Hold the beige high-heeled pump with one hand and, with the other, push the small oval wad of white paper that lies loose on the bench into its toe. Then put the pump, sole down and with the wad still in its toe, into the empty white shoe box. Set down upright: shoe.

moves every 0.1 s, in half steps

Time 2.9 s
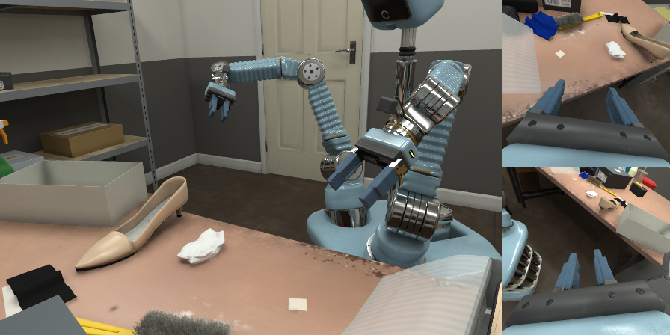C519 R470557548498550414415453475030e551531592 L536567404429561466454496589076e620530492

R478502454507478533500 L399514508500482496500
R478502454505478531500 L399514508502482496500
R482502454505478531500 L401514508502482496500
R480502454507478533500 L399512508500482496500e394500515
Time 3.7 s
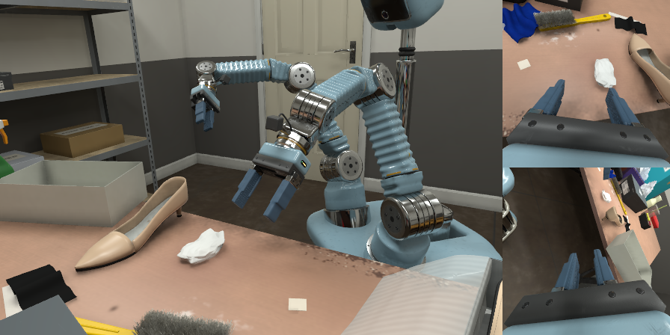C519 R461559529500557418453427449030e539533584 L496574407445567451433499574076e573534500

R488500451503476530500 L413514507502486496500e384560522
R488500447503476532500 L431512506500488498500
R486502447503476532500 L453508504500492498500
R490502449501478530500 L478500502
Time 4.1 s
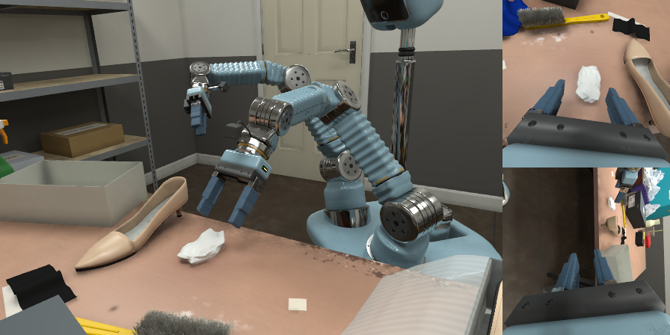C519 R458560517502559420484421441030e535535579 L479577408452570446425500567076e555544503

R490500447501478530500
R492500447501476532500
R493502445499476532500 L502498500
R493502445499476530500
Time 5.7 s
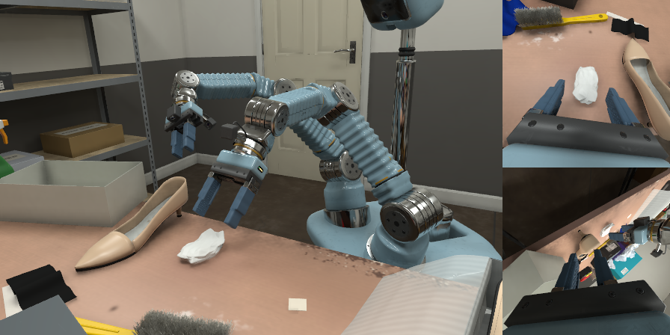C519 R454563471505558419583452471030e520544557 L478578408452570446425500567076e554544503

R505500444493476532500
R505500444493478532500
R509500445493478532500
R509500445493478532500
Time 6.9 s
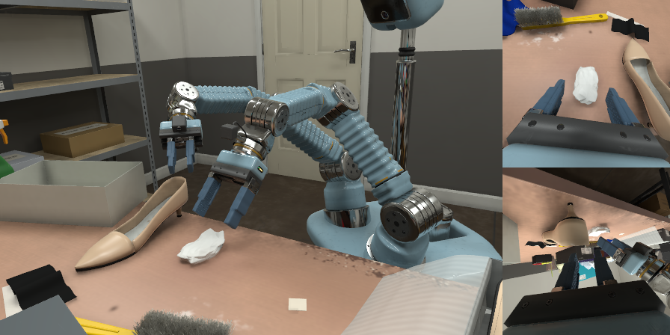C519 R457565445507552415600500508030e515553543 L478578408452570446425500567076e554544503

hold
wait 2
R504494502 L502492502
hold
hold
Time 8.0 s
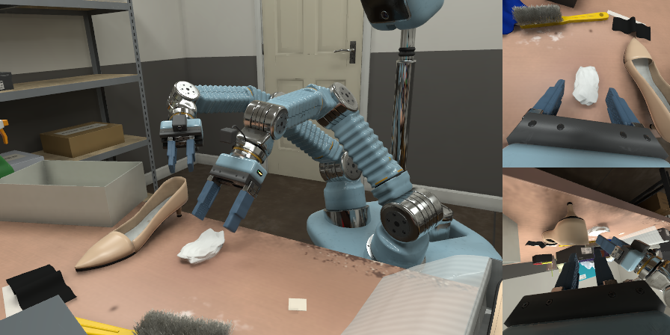C519 R458564445507552415600500508030e515552543 L477580407452570446425500567076e553544503

R506518482e503502488 L487534491
R506524478 L487530487
R504526478 L489524487
R504524480 L489520487
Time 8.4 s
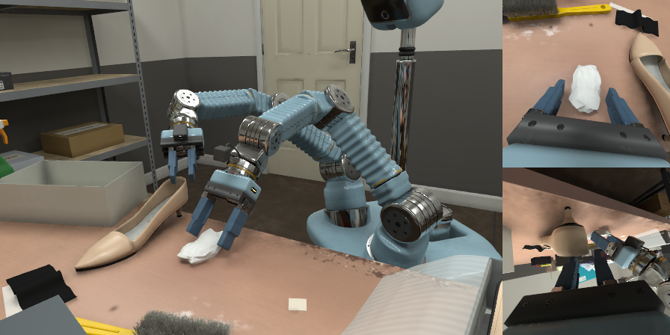C519 R458570441507552415600499508030e515553541 L474587405452570446425500567076e550545500

R503516486 L493512491
R503510492 L495506494
R502504498
hold
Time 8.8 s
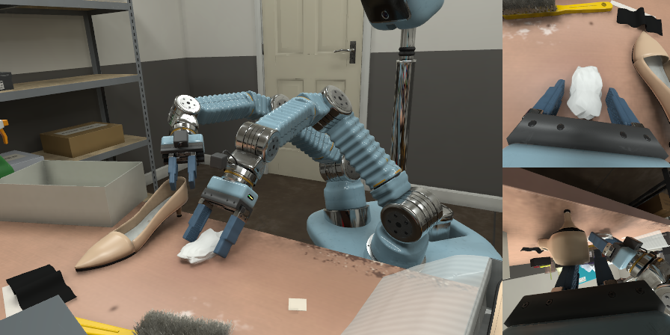C519 R459572439507552415600500508030e515553540 L472589403452570446425500567076e549545499

R502502500500500500500
R500502500500500500470 L500498500500500500460
L500498500500500500460
L502498500500500500460
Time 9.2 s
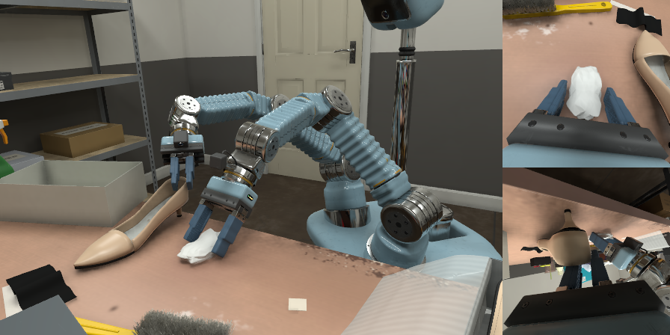C519 R458572438507551414600501508017e515554540 L472589403452570447426500567061e548545499

L504498500500500500460
L502498500500498500490
L500498500500498500490
L500498500500500500490
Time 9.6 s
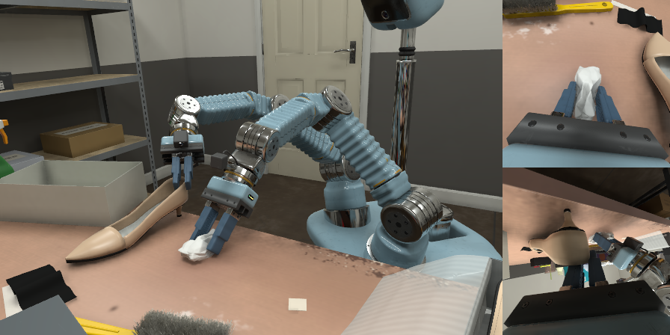C519 R458572438507552415600501508014e515554540 L472589403452570446425500566033e548546499

L502498498498500500490
L502498498500500500490
L502498500500500500490
L502498500500500500490
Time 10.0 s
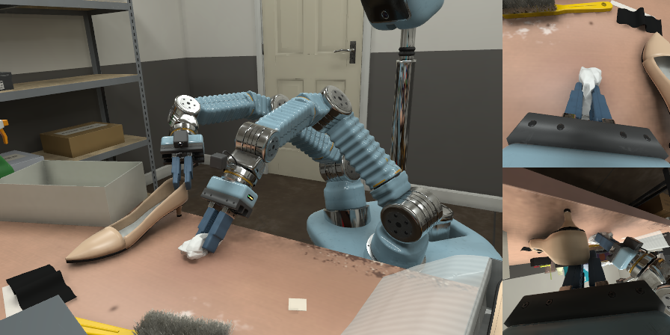C519 R458572438507552415600501508014e515554540 L472589403452570447425500566017e548545499

hold
hold
hold
L502492500
L502484500500500500496
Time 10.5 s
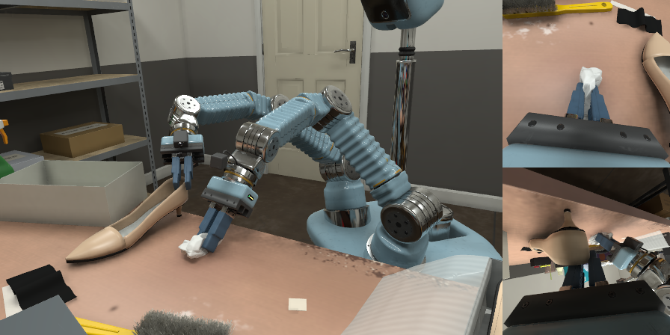C519 R458572438507552415600501508014e515554540 L472589403452570446425500566013e549545499

L504468502498500500509
L508458505
L506468504
hold
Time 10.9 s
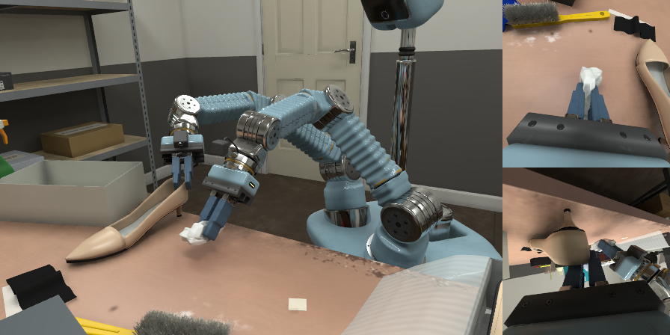C519 R458572438507552415600501508014e515554540 L473583404452569446425500566013e550545499

hold
R502498500500500500500
hold
hold
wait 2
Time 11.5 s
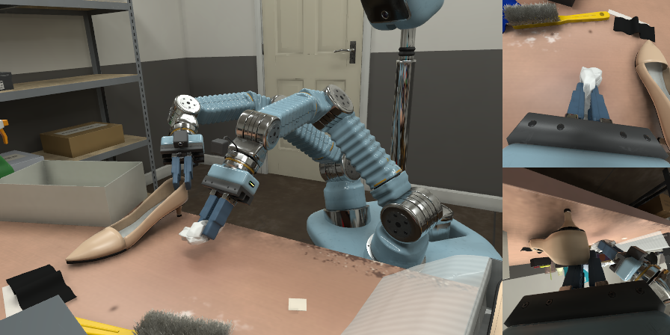C519 R458572438507552415600501508014e515554540 L473583404452569446425500566013e550545499

L510492501498498506500
L518488500497498512500
L530482501494496522500
L540478499491492529500
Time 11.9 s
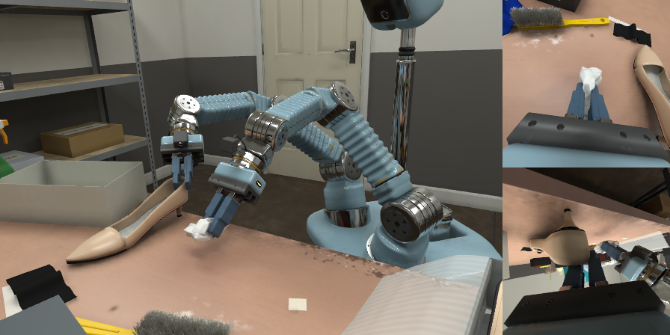C519 R458572438507552415600501508014e515554540 L475582403449566444425497566013e554543501

L548476500489492533500
L550474500489492535500e578468509
L552472498489490537500e604450477
L556470497489488537500e648426410
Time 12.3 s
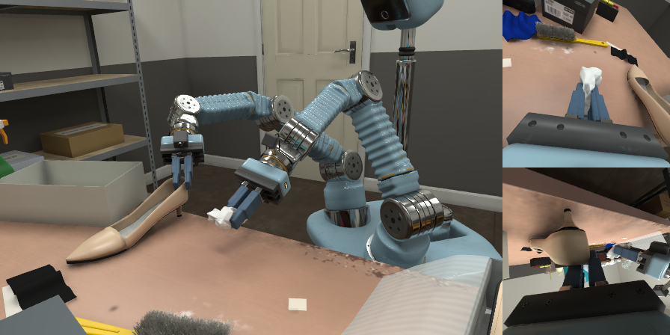C519 R458572438507552415600501508014e515554539 L486576404437544436423481562013e573534502

L558474497489490535500
L552476498489492535500
L550474500489490535500e593486399
L550470500489490537500e568498431
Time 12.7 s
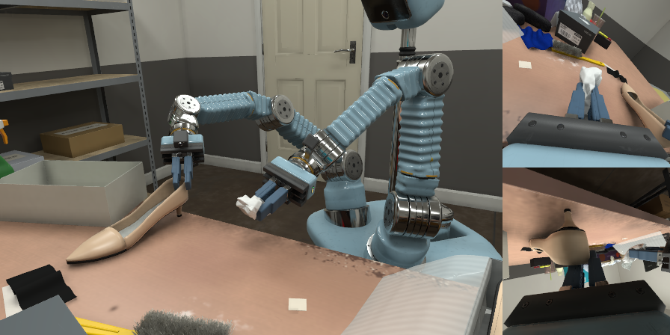C519 R458572438507552415600501508014e515554539 L498572403434523429426466558013e603524476

L548470502489492535500e550502452
L542472502491492531500e535504467
L520478504498494518500e516502477
L494488505506498502500e501500484
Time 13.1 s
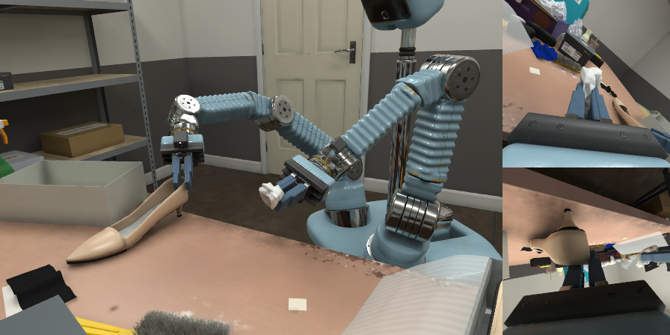C519 R458572438507552415600501508014e515554539 L505568404435507425431455556013e611525469

R502496502 L465498509513502485500
L447504514518504475500
L438504517520506472500
L436504519523508470500
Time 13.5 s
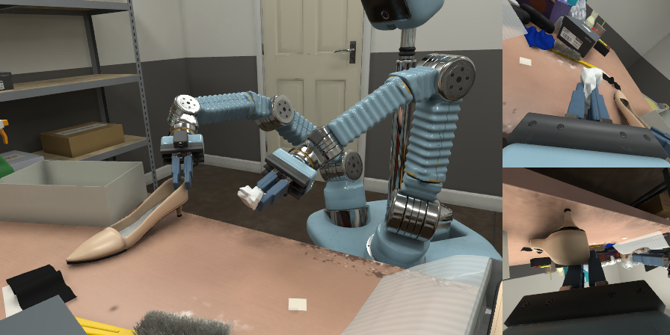C519 R458572438507552415600501508014e515554539 L496569406436526428425459552013e606524467

R508496503 L438504519523508470500
R514496505 L440506519523508470500
R524494506 L445506515523508470500
R531494509500496500500 L451504508523506470500
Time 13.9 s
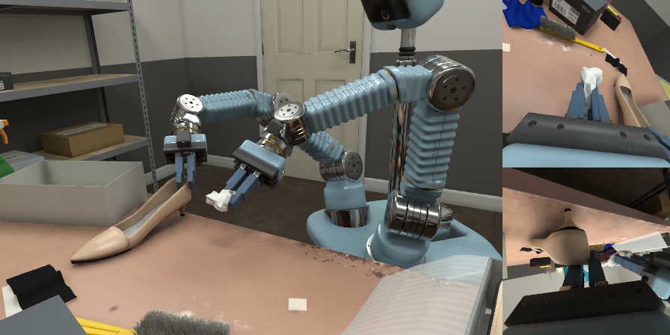C519 R461572439506552415600500508014e517551542 L483571409440551438420468550013e597526447

R545494510 L460502499523506470500
R555494509498496500500 L467500489523506470500
R566492504498494500500 L473498488521508470500
R567492496500492500500 L475498486521508470500
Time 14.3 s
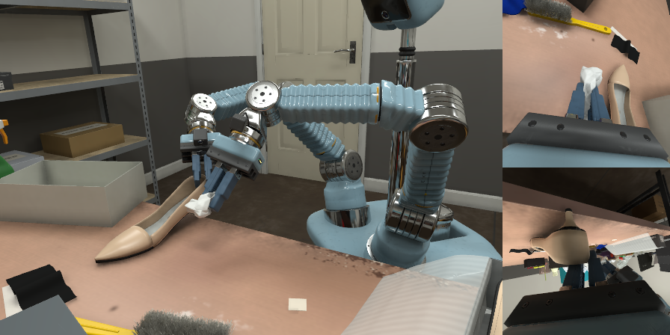C519 R471572440509552415599500510013e522544548 L475572407452573451416478549013e582539421

R564494483500492500500 L475496484521506470500
R557494469498492500500 L475494484521506470500
R546496456498492500500 L477494486520506472500
R535496447498492500500 L479496486518504473500
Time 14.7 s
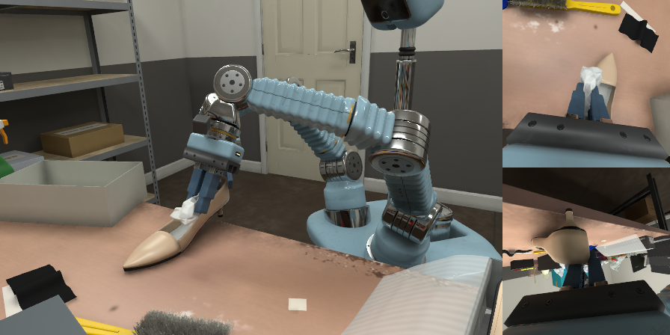C519 R482571435513552415599500515013e525542546 L470572404466587464415487551013e563549417

R523498446498492500500 L485496491514504479500
R514498449 L490496495507502487500
R508498456500496502500 L498494498502500494500
R505498464
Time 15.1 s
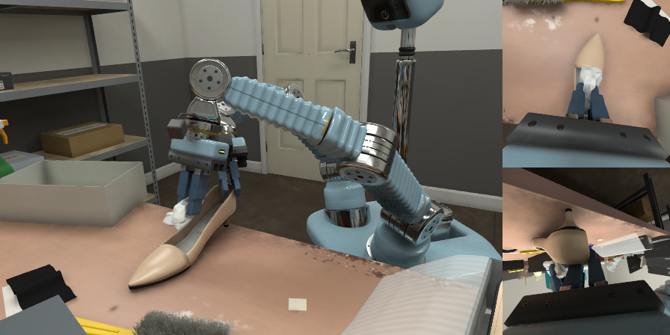C519 R486572423516552416598500519013e524547537 L467572403477594474415494552013e552553421

R502498476498498500500
R501498486
hold
hold
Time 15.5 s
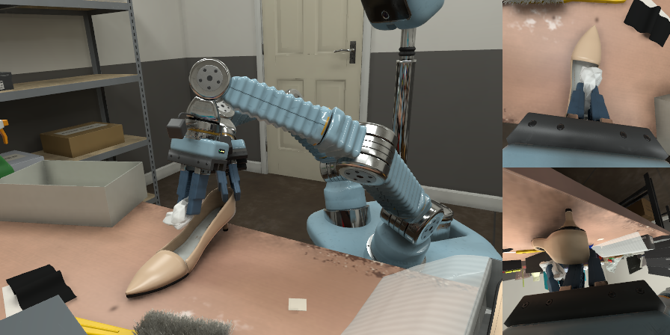C519 R486572420517552416598500520013e524549533 L467572402477594474415494552013e552553421

hold
L502504502
L502512502
L502522500500498500500
L502528500
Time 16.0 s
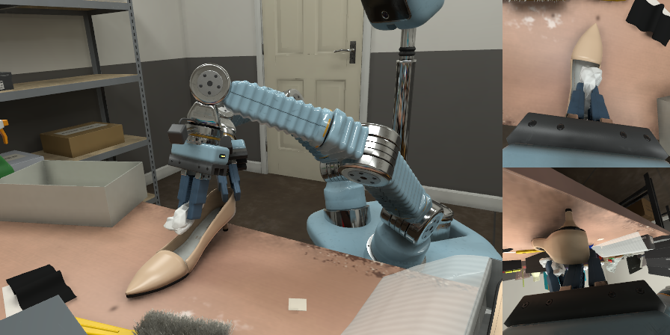C519 R486572419517552416598500520013e524549533 L468575402477594474415494552013e553553420

L504532500500498500500
L506532502500498500500
L504526502500498500500
L504516502
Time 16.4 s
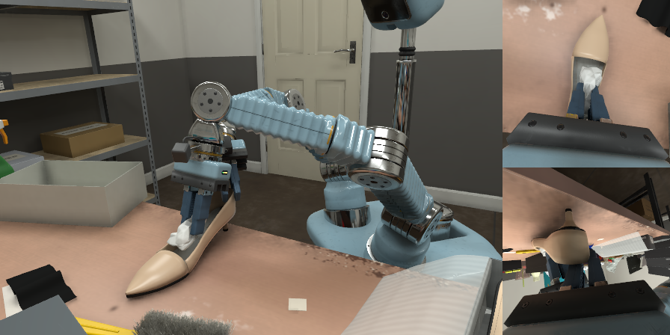C519 R486572419517552416598500520013e524549533 L468582402478594473414494550013e556554416

L502506502
hold
hold
hold
L498498498498498502500
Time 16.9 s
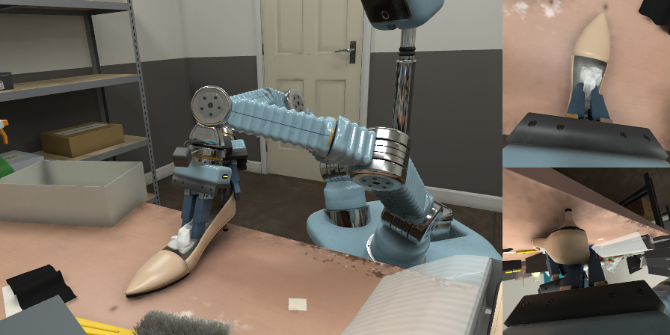C519 R486572419517552416598500520013e524549533 L468583402478594473414494550013e557554416

L495502492494498505500
L491504485487500507500
L490506481483500509500
L488506479481498510500
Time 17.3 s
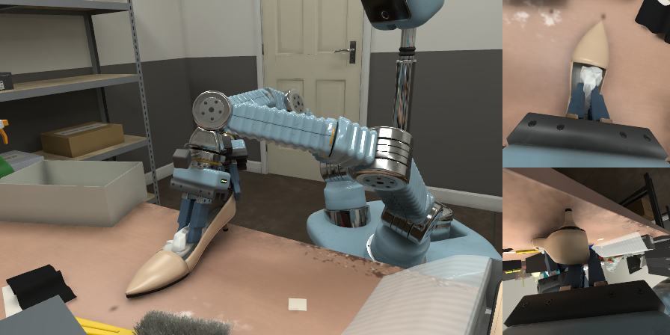C519 R486572419517552416598500520013e524549533 L466584399474590466414494550013e558554415

L486506477481498512500
L486504479481500512500
L486502479483500511500
L490500481485498509500
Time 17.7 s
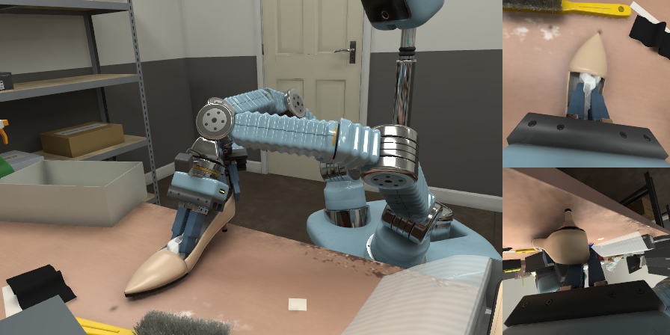C519 R486572419517552416598501520013e523549533 L463586395468583455414494550013e560553414

L491500483489498507514
R504500504
hold
L498498498498500502500
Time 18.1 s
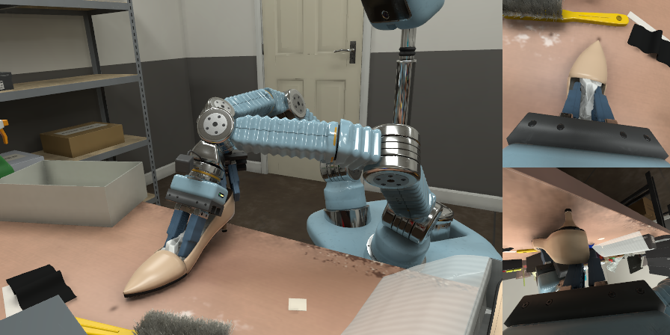C519 R486572419516552416598501519013e523549533 L463587393466580451413494550023e561553414

L498498498
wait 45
L498498500
L500496502
L502492504
L503484508
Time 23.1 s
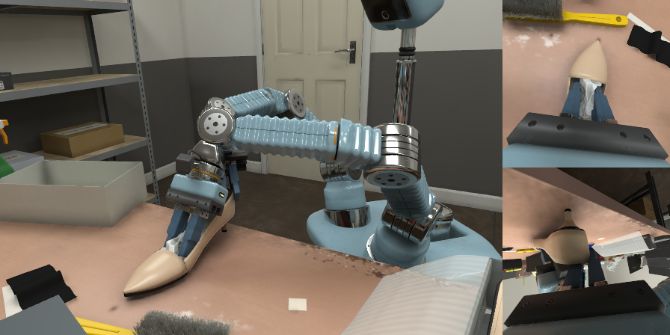C519 R486572419516551416598501519013e523549533 L463586393466580450413494550023e561552414

L507474513502500500500
L509460517504502496500
L508450519506506495500e487500507
L508446521505512492500
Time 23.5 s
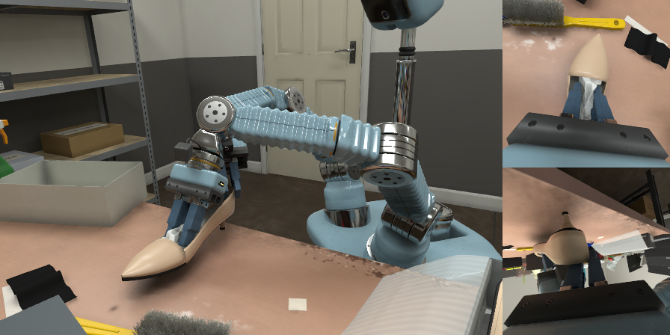C519 R486571420516550415598502519013e524548535 L463581393467582452414495551021e560552415

L508444519499518488500
L506448519493526485500
L505460510489530487500
L504472504487532487500
